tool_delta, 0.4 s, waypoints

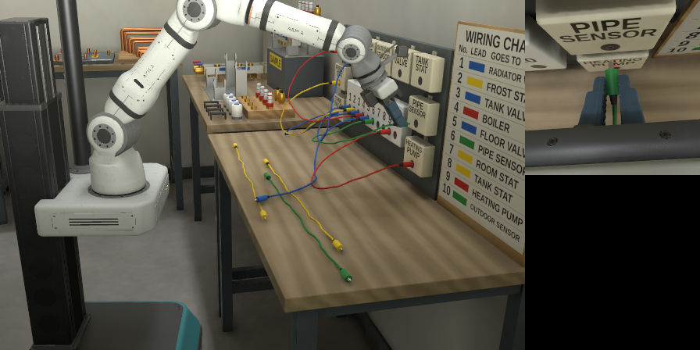R 333 336 1346, 55 82 13, 23 0 -97, 12. Base. Camera 526, 0 33 94, 100 0 0

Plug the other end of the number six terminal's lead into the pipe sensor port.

R518500514500502500488 B500500500
